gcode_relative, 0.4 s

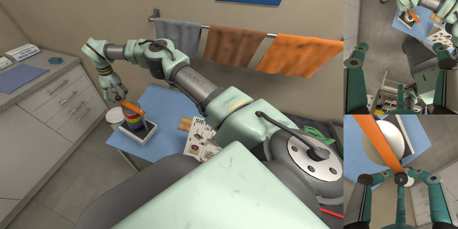R 643 -51 1067, 0 0 -100, 54 84 0, 39, tips 0 -28 147, 24 13 147, -23 14 146. L 478 70 1532, 0 0 -100, 0 -100 0, 142, tips 0 82 147, 71 -41 147, -71 -41 147. Base. Head -32 52. Camera 91 -40 1531, 52 -33 -79, -53 -85 0

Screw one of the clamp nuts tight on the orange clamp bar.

T1 G91 G1 X0.1 Y0.3 Z0.0 A0.1 B0.1 C26.5 S38.9
